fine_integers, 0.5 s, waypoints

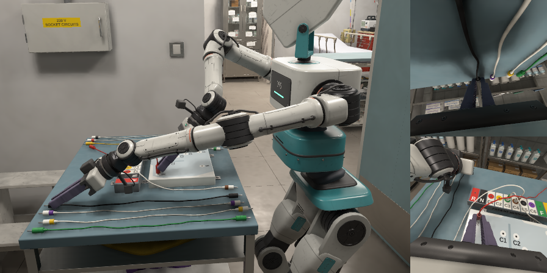R 545 77 61, 66 4 -75, 5 -100 -1, 13. L 847 190 19, 85 -3 -53, 3 100 0, 13. Base. Camera 530 1158 523, -11 -94 -32, -99 12 -2
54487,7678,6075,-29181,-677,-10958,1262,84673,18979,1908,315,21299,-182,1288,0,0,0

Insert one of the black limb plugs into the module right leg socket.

54318,7676,4969,-29279,-727,-10748,0,84720,18991,1850,312,21305,-185,0,-12,1,-2
